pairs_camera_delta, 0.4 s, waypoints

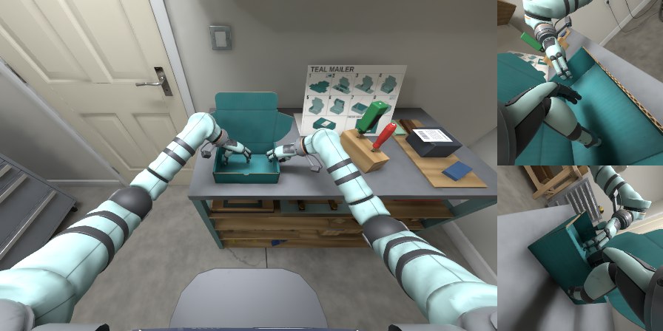R 110 -20 662, -15 33 93, -98 -16 -11, 26, tips 10 21 104, 18 59 105, 3 60 104. L -45 -16 653, 0 63 78, -99 12 -10, 73, tips 13 3 104, 17 -81 105, 3 -82 105. Base. Head 0 46. Camera 544, 0 -63 -78

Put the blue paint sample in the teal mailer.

R: position x=-1 y=-44 z=-53 rotation rx=-8.2 ry=+2.1 rz=-3.4 grip=+13 thumb thumb_x=+2 thumb_y=-8 thumb_z=+1 index index_x=+0 index_y=+7 index_z=+1 middle middle_x=+0 middle_y=+4 middle_z=+1 | L: position x=-50 y=-50 z=-59 rotation rx=-0.2 ry=+0.1 rz=+0.0 grip=+1 thumb thumb_x=+0 thumb_y=+0 thumb_z=+0 index index_x=+0 index_y=+0 index_z=+0 middle middle_x=+0 middle_y=-1 middle_z=+0 | base forward=+0 left=+0 turn_left=+0.0 | head pan=+0.1 tilt=+0.0
